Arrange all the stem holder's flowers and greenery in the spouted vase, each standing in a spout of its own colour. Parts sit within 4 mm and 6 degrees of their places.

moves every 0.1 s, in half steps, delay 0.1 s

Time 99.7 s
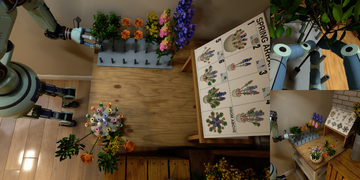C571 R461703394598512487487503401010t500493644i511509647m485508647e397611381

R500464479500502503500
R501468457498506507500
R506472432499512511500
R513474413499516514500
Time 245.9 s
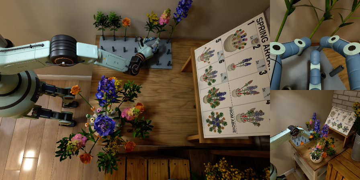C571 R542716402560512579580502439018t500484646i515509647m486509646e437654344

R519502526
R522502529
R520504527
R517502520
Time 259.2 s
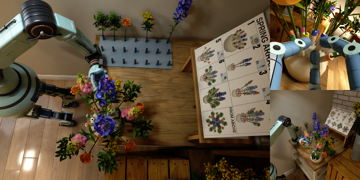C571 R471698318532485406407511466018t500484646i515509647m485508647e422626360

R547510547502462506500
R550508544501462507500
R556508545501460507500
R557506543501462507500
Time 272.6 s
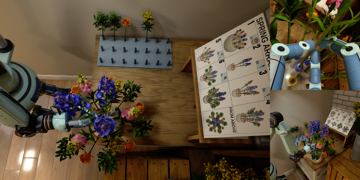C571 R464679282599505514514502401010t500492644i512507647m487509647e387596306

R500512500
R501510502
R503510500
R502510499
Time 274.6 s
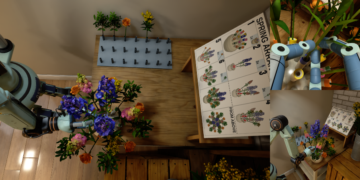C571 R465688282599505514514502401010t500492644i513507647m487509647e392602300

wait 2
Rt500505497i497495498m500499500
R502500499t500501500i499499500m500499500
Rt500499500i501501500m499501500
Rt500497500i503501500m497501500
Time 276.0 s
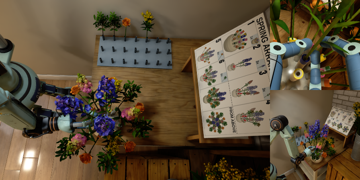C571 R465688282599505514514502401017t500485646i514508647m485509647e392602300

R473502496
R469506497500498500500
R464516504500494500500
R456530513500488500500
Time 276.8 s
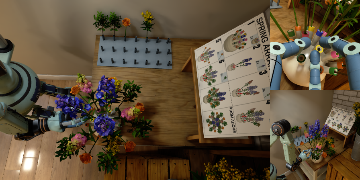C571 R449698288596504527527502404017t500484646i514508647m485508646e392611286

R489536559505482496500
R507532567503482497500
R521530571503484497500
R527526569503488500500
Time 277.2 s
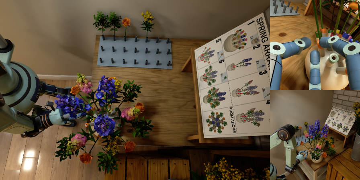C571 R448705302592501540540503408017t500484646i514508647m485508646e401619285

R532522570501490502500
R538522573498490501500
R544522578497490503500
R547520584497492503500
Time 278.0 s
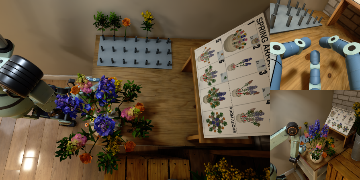C571 R466714338585504552552502415017t500484646i514508647m485508646e420624310

R552500584494494502500
R551496580495496504500
R550494573497496503500
R551490567497496503500
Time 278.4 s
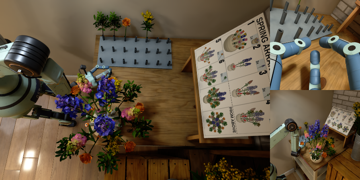C571 R477714356583508556556500417017t500484646i514508647m485508646e422622325

R553488563497496503500
R554488564500496503500
R561488566500496503500
R568488568501496504500
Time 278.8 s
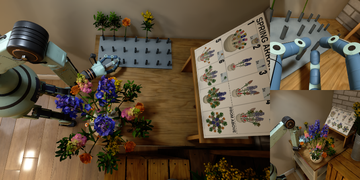C571 R489712371580510559559500419017t500484646i514508647m485508646e422620335

R571490569501494504500
R575494570502494506500
R576502569502494506500
R577508566501492504500
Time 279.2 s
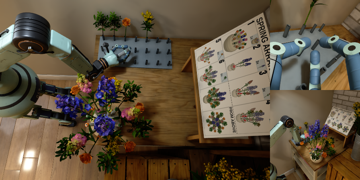C571 R504710387577511562562503422017t500484646i514508647m485508646e424624343

R573512562500492506500
R568516556498494504500
R554516543497494503500
R536512527
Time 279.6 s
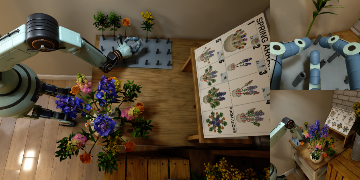C571 R519713400573514567567505426017t500484646i514508647m485508646e428632348

R522506513
R508502504
hold
hold
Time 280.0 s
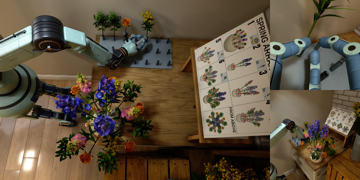C571 R523715403573515567567505426017t500484646i514508647m485508646e429634349

hold
R504500505
R506500510497500500500
R511502519495498497500
R518502527493498495500
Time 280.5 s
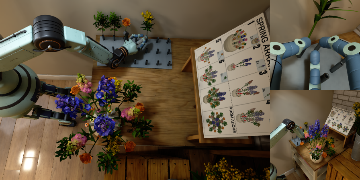C571 R524715405572515567568502427017t500484646i514508647m485508646e429635350

R522502529493498495500
R521502525493498495500
R515504518
R512502511
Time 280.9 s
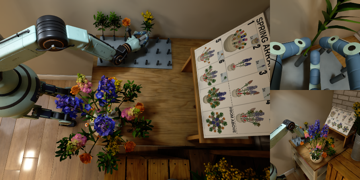C571 R529715411572516568569497428017t500484646i514508647m485508646e430638353

R507500505
hold
hold
R498502501
hold
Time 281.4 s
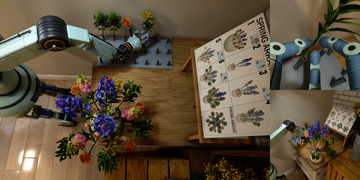C571 R529715412572516568569497428017t500484646i514508647m485508646e430639353

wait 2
Rt500508498i497498500m501499500
Rt500510496
Rt500510496
Rt500510496
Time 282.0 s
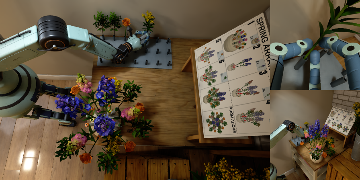C571 R529716412572516568569497428011t500491644i513508647m486508647e430639354

Rt500509496m502499500
Ri498496499m502497500
Ri498494498m502495499
R500500500i497492498m502493499
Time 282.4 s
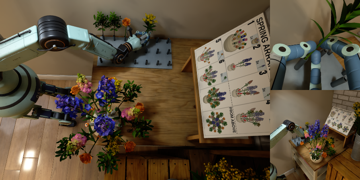C571 R529716412572516568569497428010t500494643i512509647m486510647e430639354

Ri496491497m502492498
Ri496491496m503492497
hold
hold
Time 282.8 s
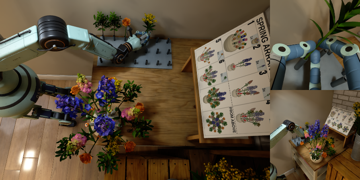C571 R529716412572516568569497428008t500493644i512507647m487508647e430639354

hold
R498488501
R498474501
R500458500
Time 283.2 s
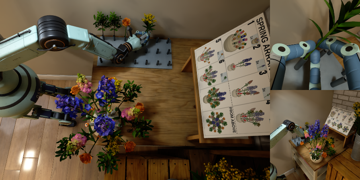C571 R529714412572516568569497428008t500493644i511507646m487508647e430637353

R500450500
R497452500
R492460496
R476474484499500498500
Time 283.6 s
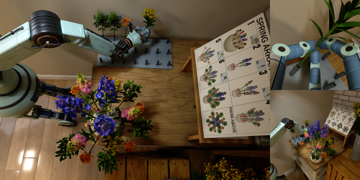C571 R529704412572515568569497428008t500493644i511507646m487508647e426630352

R459484469499500496500
R439492455498500494500
R422496448498500494500
R414498444498500491500
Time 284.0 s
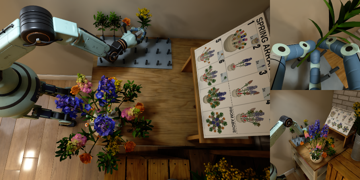C571 R518701404573514567568494427008t500493644i511506646m487508647e421621348

R410498442497498490500
R410500442495498491500
R408500444495496491500
R407500442495494491500
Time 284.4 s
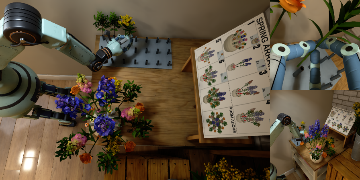C571 R498700391573511567568487428008t500493644i511506646m487508647e416613342

R409500441495494491500
R413500437498492491500
R418502436498492491500
R426504434499492493500
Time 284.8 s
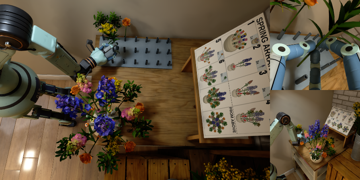C571 R479700378571509570570481431008t500493644i511506646m487508647e413610333

R437502438499492493500
R446502438
R446504436500496494500
R444504424502496493500
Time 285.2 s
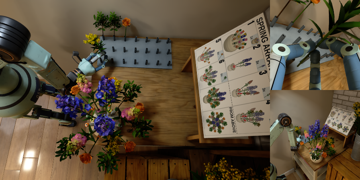C571 R465700364569506572572477434008t500493644i511506646m487508647e412610322

R442502415502496493500
R441500411504498492500
R440498410504500492500
R441494408505504491500
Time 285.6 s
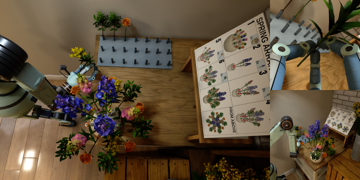C571 R453700346568501573571474434008t500493644i511506646m487508647e409613306

R443490410505504491500
R448490416506506492500
R453488419506508492500
R460488424505508493500
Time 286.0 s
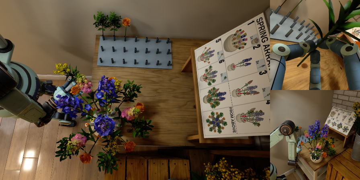C571 R441698327571494570566473430008t500493644i511506646m487508647e401615290

R465486427503510495500
R473484424505512496500
R483480420504516499500
R500474419506518500500
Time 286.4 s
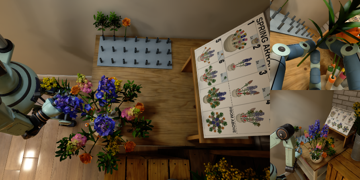C571 R434694310577490563559473424008t500493644i511506646m487508647e392614282

R517470418506522500500
R535462421505524503500
R546456427507524502500
R549454440508522501500
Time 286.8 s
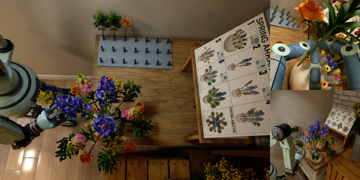C571 R440687292586489550547477415008t500493644i511506646m487508647e387609284

R550458450510520499500
R540470469509514498500
R528484484506510498500
R515494493
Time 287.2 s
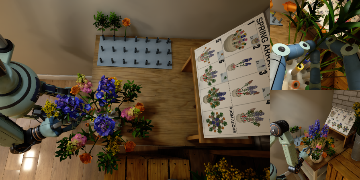C571 R449679283591486539536482409008t500493644i511506646m487508647e388606289

hold
hold
hold
R501502502498500501500
R503502500500500506500
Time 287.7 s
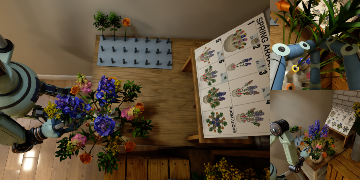C571 R450679282592485537535483408008t500493644i511506646m487508647e388606289

R504504502499502508500
R504506502499502508500
R504506502500500506500
R506508500
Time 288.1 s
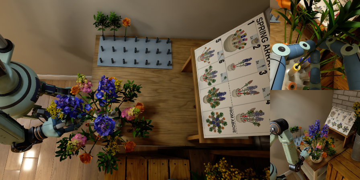C571 R451680283593491537535484408008t500493644i511506646m487508647e387604291

R504508499
R503508500
R503510500
R503512500
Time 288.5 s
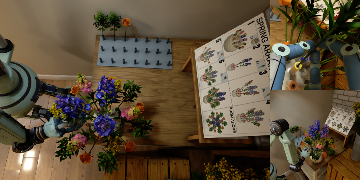C571 R452682283593491537535484408008t500493644i511506646m487508647e389606290

R504510499
R504510499
R503510500
R503510500
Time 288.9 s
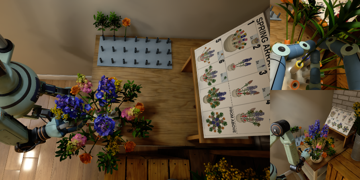C571 R453684283593491537535484408008t500493644i511506646m487508647e390608288

R504510499
R506510500
R504510502
R503510500
